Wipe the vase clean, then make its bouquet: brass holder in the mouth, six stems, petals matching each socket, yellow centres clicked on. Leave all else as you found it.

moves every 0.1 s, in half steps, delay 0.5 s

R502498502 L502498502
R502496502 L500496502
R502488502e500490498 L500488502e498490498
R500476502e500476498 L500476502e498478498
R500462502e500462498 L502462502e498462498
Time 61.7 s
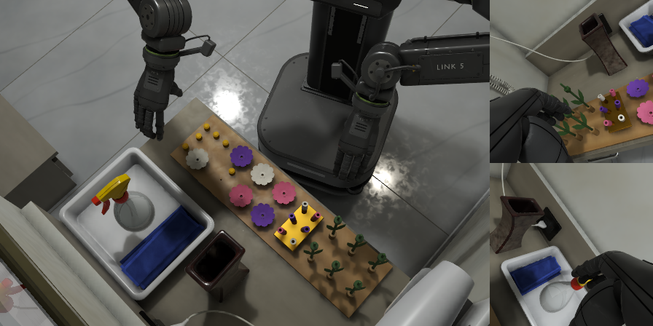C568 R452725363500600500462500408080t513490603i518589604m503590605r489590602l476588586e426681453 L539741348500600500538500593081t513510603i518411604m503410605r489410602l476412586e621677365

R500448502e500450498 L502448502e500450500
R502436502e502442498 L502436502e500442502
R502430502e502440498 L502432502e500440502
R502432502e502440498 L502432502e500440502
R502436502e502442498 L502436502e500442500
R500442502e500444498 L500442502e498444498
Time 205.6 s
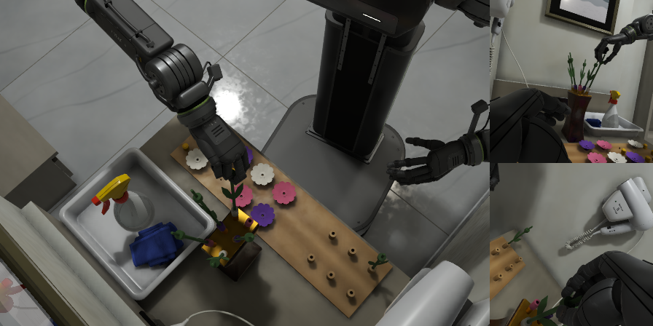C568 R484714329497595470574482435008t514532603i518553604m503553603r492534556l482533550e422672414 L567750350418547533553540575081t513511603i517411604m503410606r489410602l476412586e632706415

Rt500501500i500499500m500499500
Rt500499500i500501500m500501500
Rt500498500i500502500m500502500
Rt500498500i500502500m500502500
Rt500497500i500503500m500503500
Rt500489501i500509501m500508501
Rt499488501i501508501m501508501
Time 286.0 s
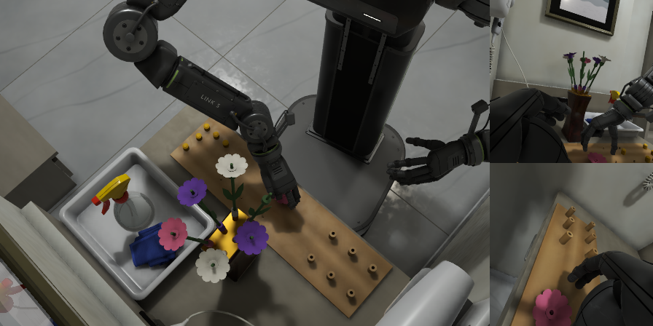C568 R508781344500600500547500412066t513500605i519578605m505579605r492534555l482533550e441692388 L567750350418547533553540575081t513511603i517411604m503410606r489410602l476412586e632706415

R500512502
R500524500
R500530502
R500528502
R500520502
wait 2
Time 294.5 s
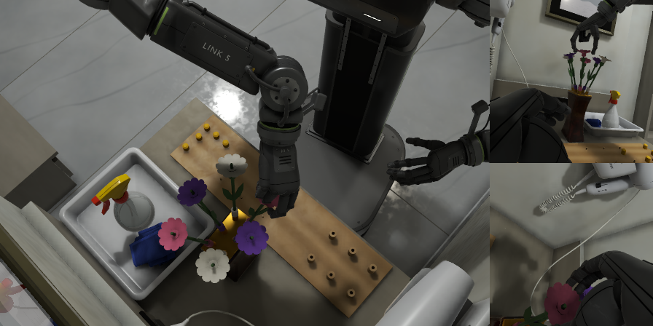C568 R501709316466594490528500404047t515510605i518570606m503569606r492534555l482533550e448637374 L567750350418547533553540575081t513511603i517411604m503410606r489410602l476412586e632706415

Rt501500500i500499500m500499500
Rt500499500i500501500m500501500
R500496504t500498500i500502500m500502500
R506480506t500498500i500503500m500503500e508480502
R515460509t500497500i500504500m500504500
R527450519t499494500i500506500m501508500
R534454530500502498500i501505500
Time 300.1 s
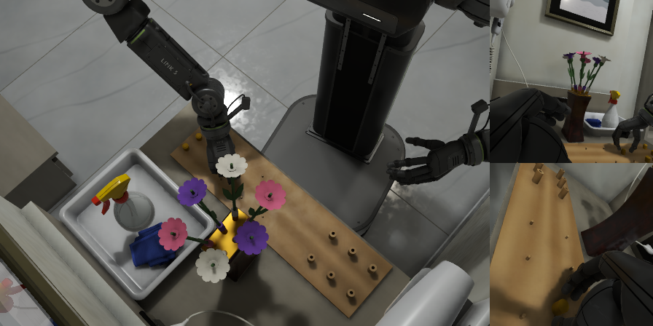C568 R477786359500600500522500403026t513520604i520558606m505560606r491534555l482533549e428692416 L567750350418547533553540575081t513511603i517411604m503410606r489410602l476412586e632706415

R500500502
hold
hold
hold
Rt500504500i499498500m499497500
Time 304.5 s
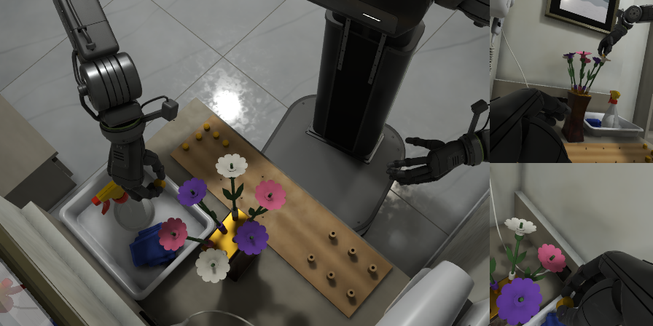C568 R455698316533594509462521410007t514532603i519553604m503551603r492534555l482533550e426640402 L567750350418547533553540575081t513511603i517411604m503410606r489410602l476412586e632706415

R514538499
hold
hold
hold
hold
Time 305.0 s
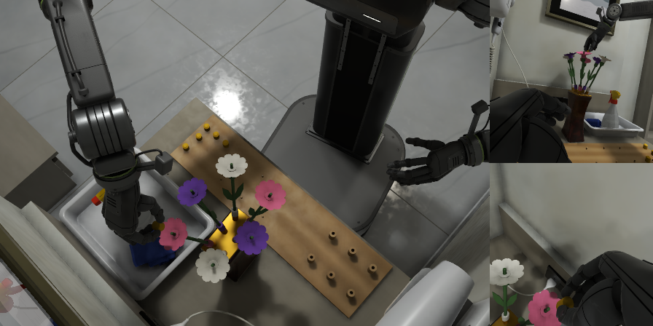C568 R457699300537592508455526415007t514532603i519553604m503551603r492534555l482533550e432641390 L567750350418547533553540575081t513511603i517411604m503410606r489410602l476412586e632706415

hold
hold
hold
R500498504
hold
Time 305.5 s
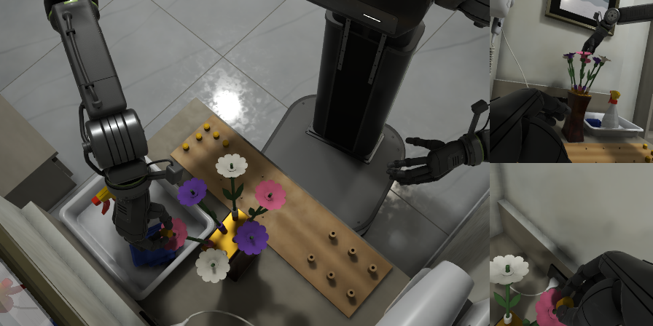C568 R459704300537593507454525415007t514532603i519553604m503551603r492534555l482533550e433643389 L567750350418547533553540575081t513511603i517411604m503410606r489410602l476412586e632706415

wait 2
R500500504
R502502504
R502504504
R504504504
R504504504
R502504504
R502504502
R502504502
hold
R502502504
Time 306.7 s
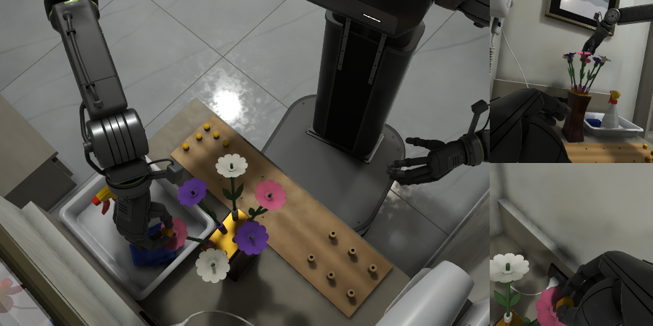C568 R459705300537593507454525415007t514532603i519553604m503551603r492534555l482533550e432644389 L567750350418547533553540575081t513511603i517411604m503410606r489410602l476412586e632706415

R502504504
R502504504
R502506504
R504506504
R504506504
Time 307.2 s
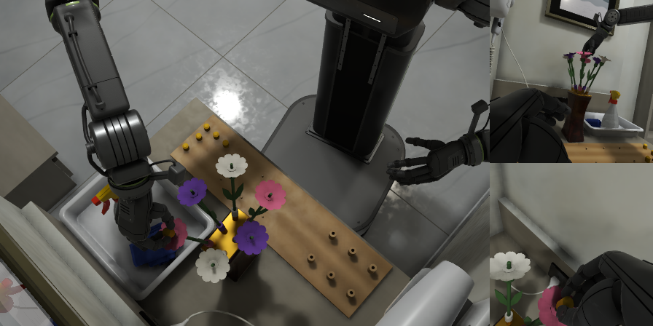C568 R459706301537593507454525415007t514532603i519553604m503551603r492534555l482533550e433644389 L567750350418547533553540575081t513511603i517411604m503410606r489410602l476412586e632706415

hold
hold
hold
hold
Rt500504499i500498500m500498500
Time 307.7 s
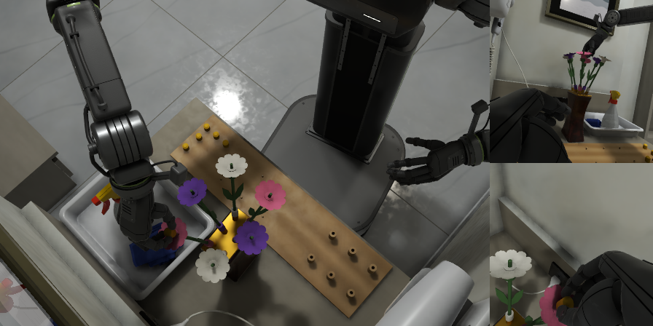C568 R460707301537593507454525415007t514532603i519553604m503551603r492534555l482533550e432644389 L567750350418547533553540575081t513511603i517411604m503410606r489410602l476412586e632706415

Rt500501500i500499500m500499500
Rt500499500i500501500m500501500
Rt500498500i500502500m500502500
Rt500498500i500503500m500503500
Rt500497500i500503500m500503500
Rt500492500i500505500m501505500
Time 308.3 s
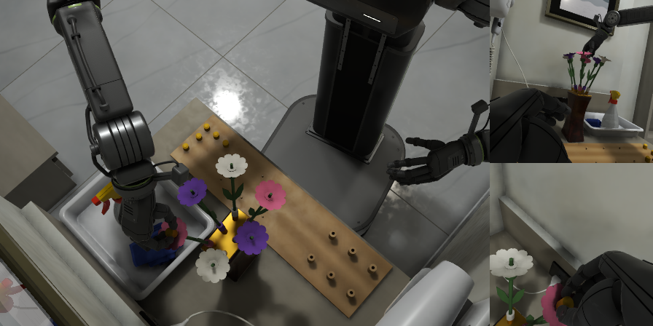C568 R460707301537593507454525415008t514532603i519553605m503552603r492534555l482533550e432645389 L567750350418547533553540575081t513511603i517411604m503410606r489410602l476412586e632706415

Rt499491501i501503500m501504501
Rt499492501m502504502
Ri501501501
Rt500497500
Ri500501500
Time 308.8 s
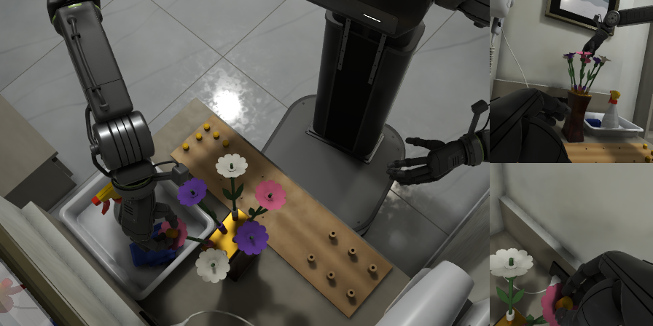C568 R460707301537593507454525415015t513528603i519557605m503555603r492534555l482533550e432645389 L567750350418547533553540575081t513511603i517411604m503410606r489410602l476412586e632706415

R496488500t500499500m500501500
R490472499
R484456507e497478512
R483452521
R481462549498496504500
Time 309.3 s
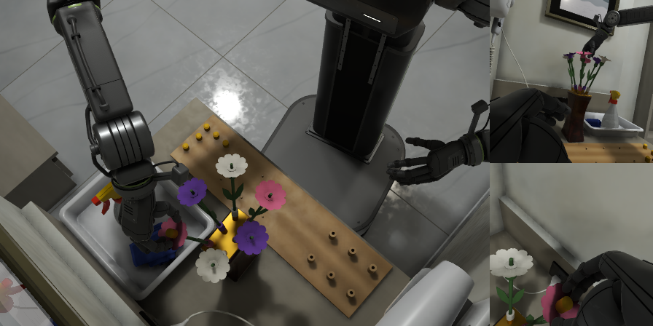C568 R460707301537593507454525415029t513519604i520560606m505560605r492534555l482533550e432645389 L567750350418547533553540575081t513511603i517411604m503410606r489410602l476412586e632706415

R480482581498492506500
R480508607496490508500
R482532619497488510500
R485554623495486510500e459514602
R488570619495484512500
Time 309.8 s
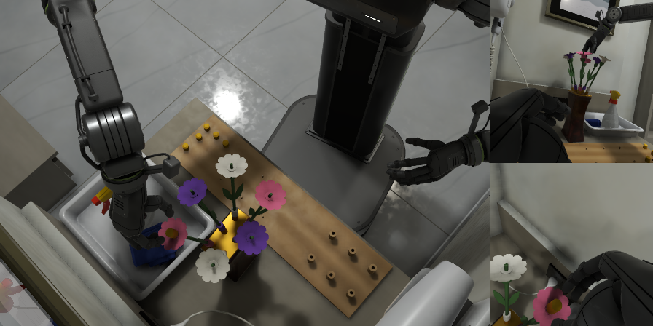C568 R458701302537593507454525415030t513518604i520561605m505561605r492534555l482533550e432642391 L567750350418547533553540575081t513511603i517411604m503410606r489410602l476412586e632706415

R492580613495482512500
R494590606495482512500
R493596602495482512500
R495600598495482514500
R495602594495482514500
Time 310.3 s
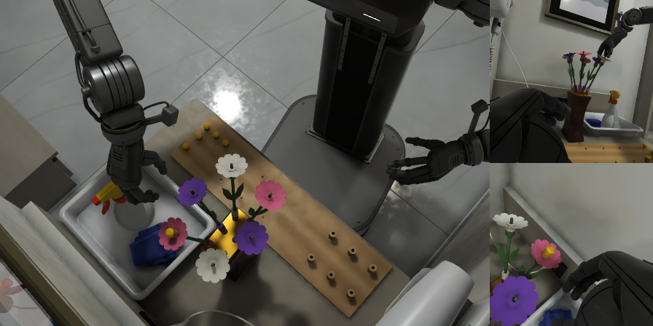C568 R454705323530595506459519411030t513518604i520561605m505561605r492534555l482533550e424641408 L567750350418547533553540575081t513511603i517411604m503410606r489410602l476412586e632706415

R497606590495482514500e494564568
R496610584495482514500
R496612582495482514500
R496614578495482514500e507566556
R496616576495482514500e510564546
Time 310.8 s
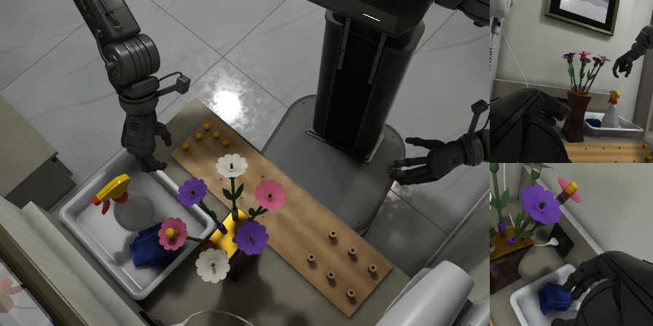C568 R452726345519598505470511405030t513518604i520561605m505561605r492534555l482533550e419653428 L567750350418547533553540575081t513511603i517411604m503410606r489410602l476412586e632706415

R496620574495484514500e512562537
R496620570495486512500e511556527
R498620566495486510500e513556515
R497618558495488510500
R500606546496490508500
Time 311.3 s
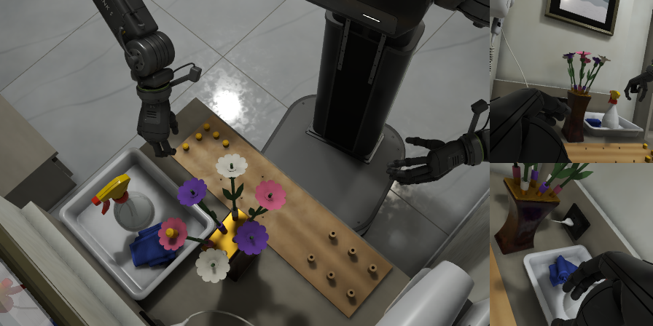C568 R451747360510599504480506402030t513518604i520561605m505561605r492534555l482533550e419663438 L567750350418547533553540575081t513511603i517411604m503410606r489410602l476412586e632706415

R502586530
R501560516
hold
R500514502
hold
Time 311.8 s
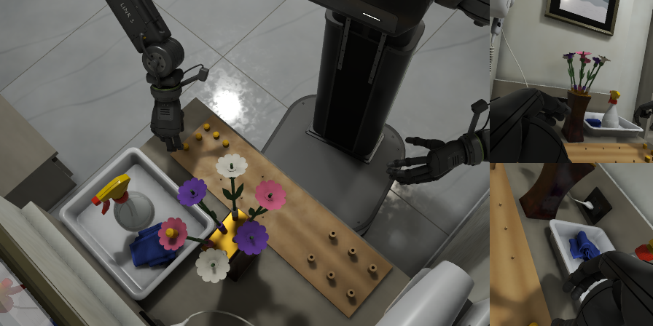C568 R449773374501600500490501401030t513518604i520561605m505561605r492534555l482533550e422677443 L567750351418547533553540575081t513511603i517411604m503410606r489410602l476412586e632706415

hold
hold
hold
hold
R502498498
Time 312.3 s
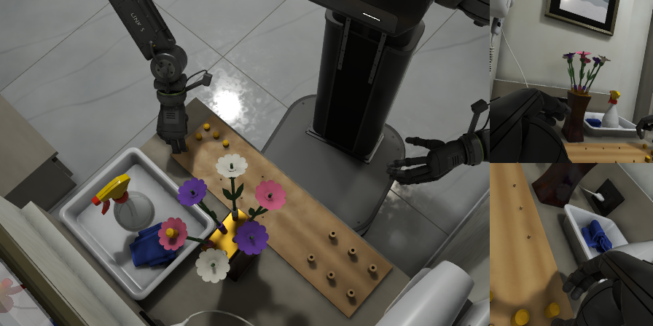C568 R449781376500600500491500400030t513518604i520561605m505561605r492534555l482533550e424682442 L567750351418547533553540575081t513511603i517411604m503410606r489410602l476412586e632706415

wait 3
R500514500t500501500i500498500m500498500
R502528500t500504499i500499500m500498499
R502536500t500501500i500499500m500499500
R502536500t500503500m500498500
R502524500t501506499i500497499m500497499r500500498l501500498
Rt500499500i500499500m501500500r500500501l501500500
Rm500501500r500500501
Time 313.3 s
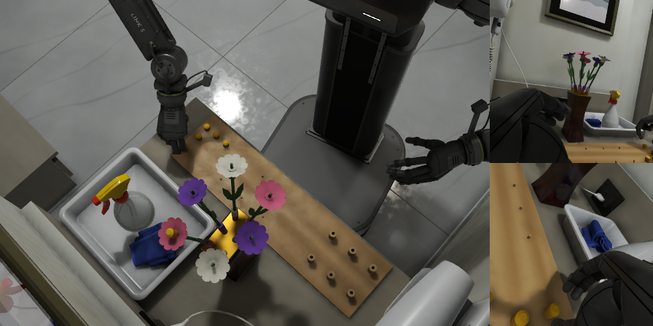C568 R449782376500600500491500400028t513519604i520560605m505560605r492534555l482533550e424683441 L567750351418547533553540575081t513511603i517411604m503410606r489410602l476412586e632706415

Ri500501501r500500501l500500501
hold
hold
Rt499502501i499498500m499498500
Rt500508499i499496499m499496499
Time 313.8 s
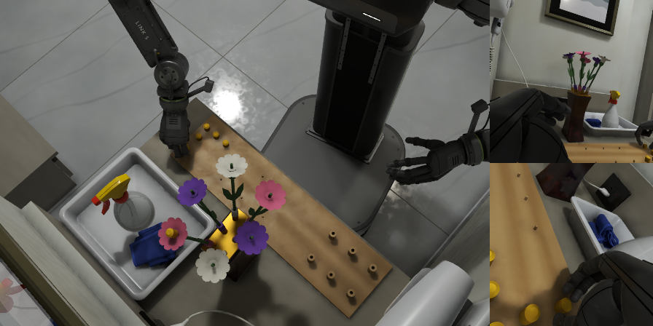C568 R449787376500600500491500400023t513522604i520558605m505558605r492534555l482533549e425687440 L567750351418547533553540575081t513511603i517411604m503410606r489410602l476412586e632706415

Rt501508499i499496499
Rt501509498i500496499m499496498
Rt501508499i500496499m499496499
Rt501507499i500496499m500496499
Rt501507498i499496498m500496498
Rt501509497m500496498
hold
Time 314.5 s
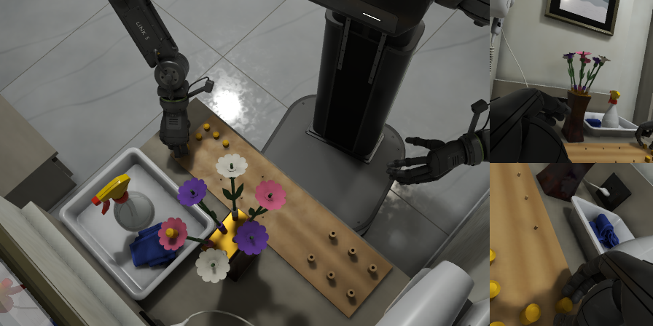C568 R450787376500600500491500400017t513525604i519556605m504555604r492534556l482533550e425687440 L567750351418547533553540575081t513511603i517411604m503410606r489410602l476412586e632706415

Rm500496498
Ri500496499m501496498
hold
hold
R502476498500498500500
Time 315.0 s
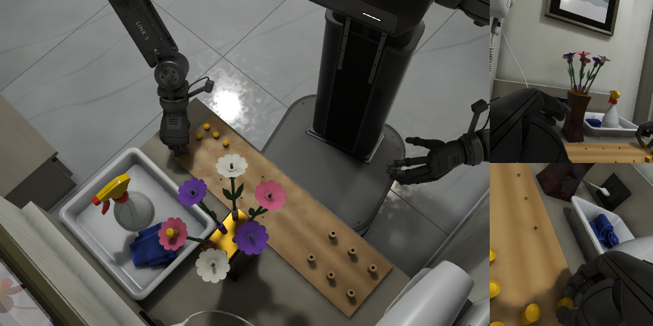C568 R450787376500600500491500400008t514532603i519553604m503552603r492534556l482533550e425687440 L567750351418547533553540575081t513511603i517411604m503410606r489410602l476412586e632706415

R504450496
R503416488502496500500e480442505
R505390478504496498500
R504374466506496498500
R508368456508494496500
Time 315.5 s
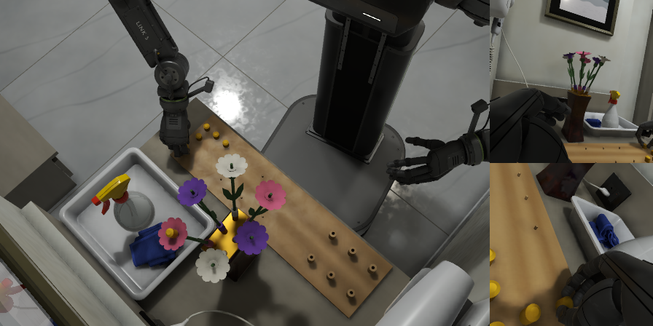C568 R450787376500600500491500400007t514532603i519553604m504552602r492534556l482533550e425686440 L567750351418547533553540575081t513511603i517411604m503410606r489410602l476412586e632706415

R509368447510494495500e488434495
R511370441510492495500e489438487
R511372437510492495500e493448476
R512374431510492495500e492452468
R516376427512492495500e493450450
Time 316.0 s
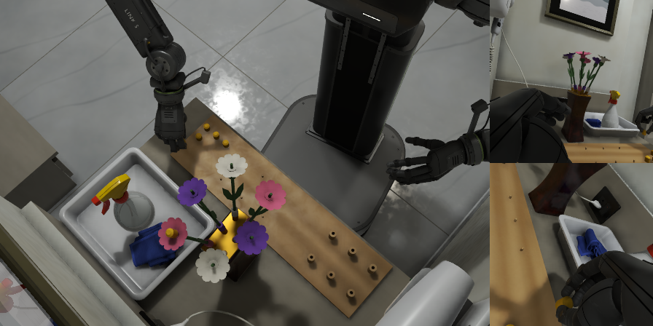C568 R450769372501600502493502400007t514532603i519553604m504552602r492534556l482533550e421673441 L567750351418547533553540575081t513511603i517411604m503410606r489410602l476412586e632706415

R518378423512492495500e497444438 Le500500498
R522382419512490495500
R523386415512490495500
R525392411512490495500
R527394404512492495500
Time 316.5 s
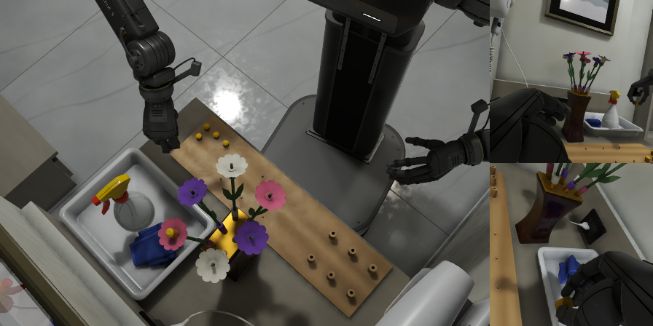C568 R451743359503600508498509400007t514532603i519553604m504552602r492534556l482533550e419662437 L567750351418547533553540575081t513511603i517411604m503410606r489410602l476412586e632706415

R531398400510492495500
R535404396510492495500e532452394
R536412392510492495500e540456392
R540418388510492495500e550462387
R544426384510492495500e560472383
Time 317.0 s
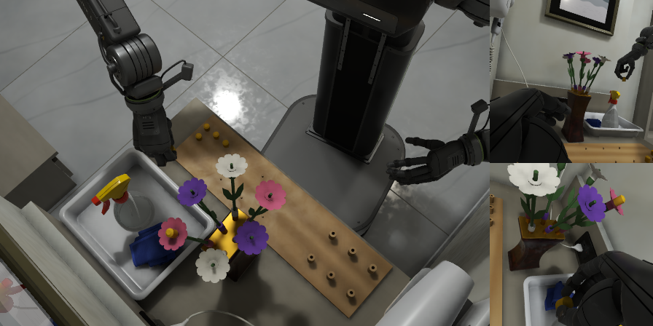C568 R455722344505599516504516401007t514532603i519553604m504552602r492534556l482533550e419653424 L567750350418547533553540575081t513511603i517411604m503410606r489410602l476412586e632706415

R546434381508492496500e568482384
R550448377508492496500e580494382
R553462375506494496500e594502379
R556482377506494498500
R556502383506496498500
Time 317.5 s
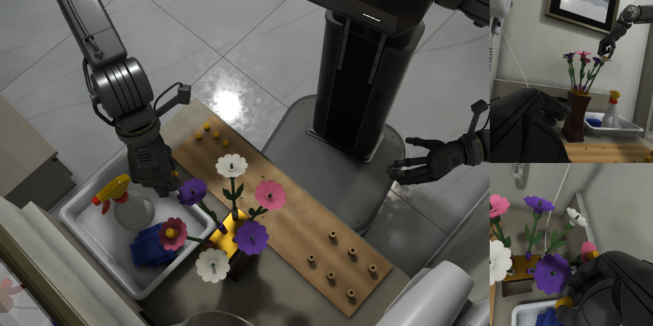C568 R461702321507597525511524404007t514532603i519553604m504552602r492534556l482533550e428642398 L567750350418547533553540575081t513511603i517411604m503410606r489410602l476412586e632706415

R549526407504496498500
R541546436
R524556471500498500500
R510554495
R500538506
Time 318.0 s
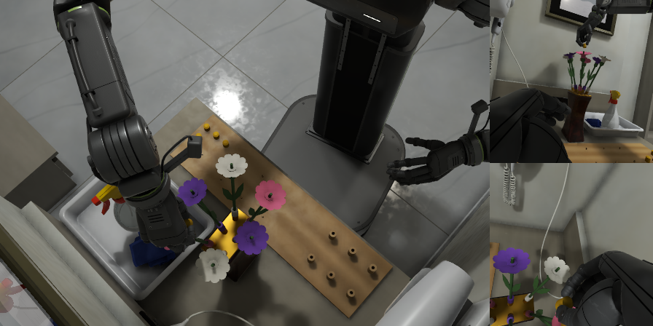C568 R471693296509594532517530406007t514532603i519553604m504552602r492534556l482533550e446643373 L567750350418547533553540575081t513511603i517411604m503410606r489410602l476412586e632706415

hold
hold
R500500504500500500500
hold
hold
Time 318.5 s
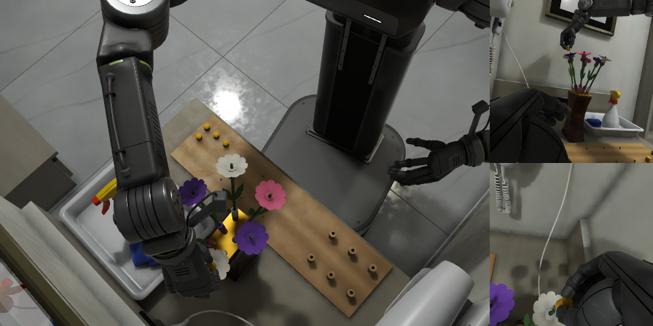C568 R477702285509594534519532407007t514532603i519553604m504552602r492534556l482533550e455650365 L567750350418547533553540575081t513511603i517411604m503410606r489410602l476412586e632706415

R498500502500500502500
R498500502500498506500
R500502502501496510500
R502502504499496512500
R502504504
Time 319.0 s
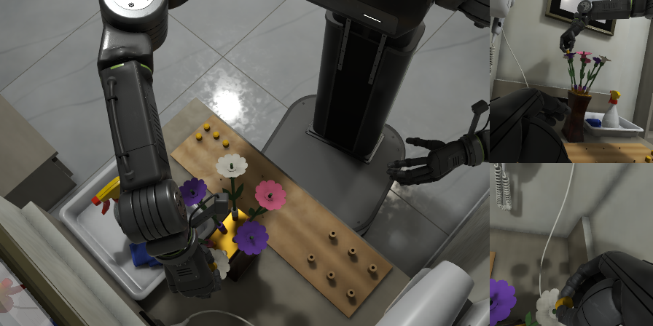C568 R477704286509594534519532407007t514532603i519553604m504552602r492534556l482533550e455651366 L567750350418547533553540575081t513511603i517411604m503410606r489410602l476412586e632706415

R502502504500498506500
R500502504
R500502504
hold
R500502506
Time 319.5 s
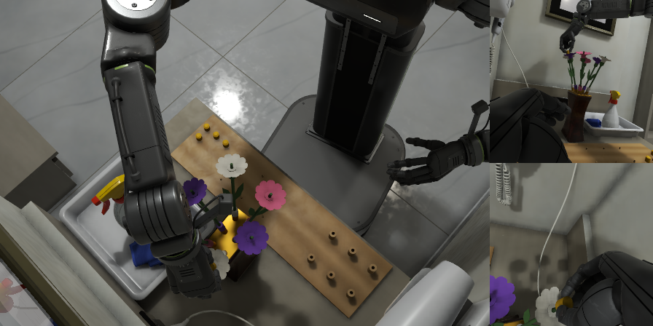C568 R477704285503594534519533407007t514532603i519553604m504552602r492534556l482533550e456650365 L567750350418547533553540575081t513511603i517411604m503410606r489410602l476412586e632706415

R498502506
R498502506
R498502504
R500502504
R500504504
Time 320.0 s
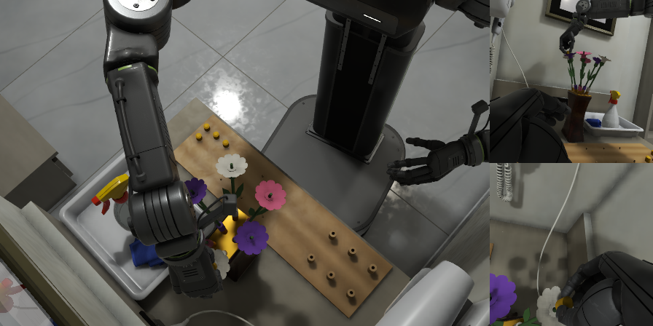C568 R477705286502594535519534408007t514532603i519553604m504552602r492534556l482533550e457650365 L567750350418547533553540575081t513511603i517411604m503410606r489410602l476412586e632706415

R500504504
R500506506
R500506506
R500506506
hold
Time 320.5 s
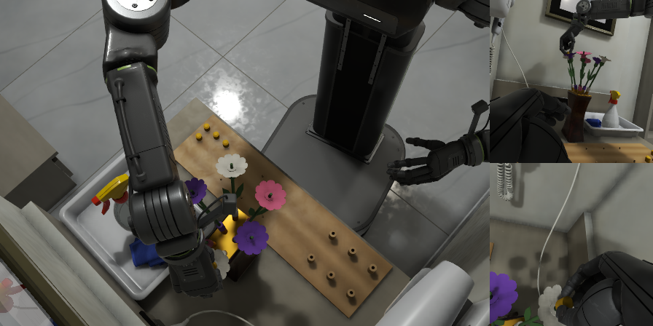C568 R477706286502594535519534408007t514532603i519553604m504552602r492534556l482533550e456651365 L567750350418547533553540575081t513511603i517411604m503410606r489410602l476412586e632706415

hold
hold
hold
hold
R498498504
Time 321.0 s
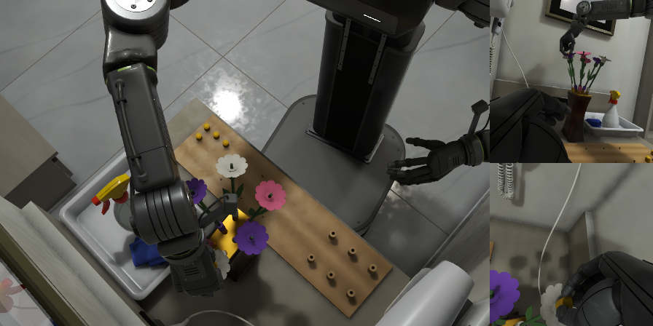C568 R477707287502594535519534408007t514532603i519553604m504552602r492534556l482533550e456651365 L567750350418547533553540575081t513511603i517411604m503410606r489410602l476412586e632706415

R498498506
hold
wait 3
Rt500504499i500498500m500498499
Rt499500500i500499500m500499500
Rt500499500i500501500m500501500
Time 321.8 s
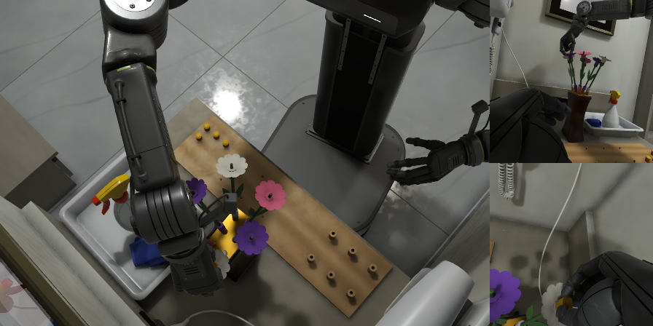C568 R477707287502594535519534408007t514532603i519553604m504552602r492534556l482533550e455651366 L567750350418547533553540575081t513511603i517411604m503410606r489410602l476412586e632706415

Rt500499500i500502500m500502500
Rt500498500i500503500m500503500
Rt500497500i500503500m500503500
Rt500494500i500504500m500504500
Rt500492501i500504501m501504502
Rt499492501i500502501
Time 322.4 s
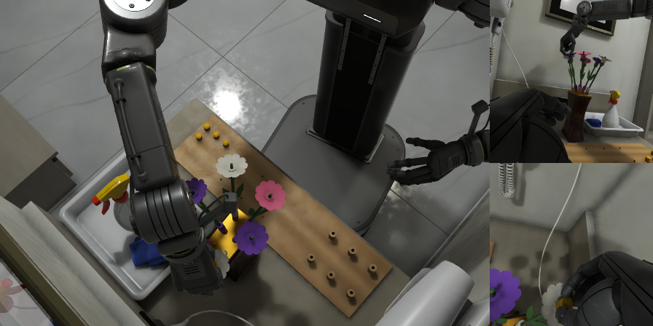C568 R477707287502594535519534408010t514530603i519553604m504552603r492534556l482533550e455651366 L567750350418547533553540575081t513511603i517411604m503410606r489410602l476412586e632706415

Ri500501501m501502502
Rm501502501
Rt500498500i501501500
R498486500
R498464492498500500500t500499500e514480493
